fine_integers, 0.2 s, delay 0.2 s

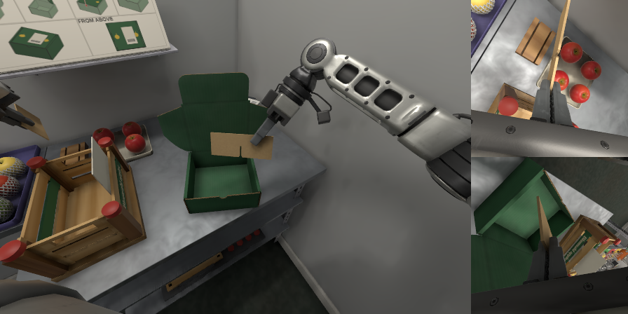R 462 41 210, -33 50 -80, -92 0 38, 2. L 373 629 231, 44 20 -88, 82 -48 30, 2. Base. Head 13 46. Camera 118 17 498, 68 15 -72, 22 -98 0
46168,4127,21048,-19401,21566,9495,225,37275,62942,23118,25400,15648,7624,225,0,0,0,2196,8007

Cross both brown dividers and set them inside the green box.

47246,2920,20053,-21182,20061,7397,28,36679,53405,27047,26057,13796,7033,25,-1,3,-3,2188,8006
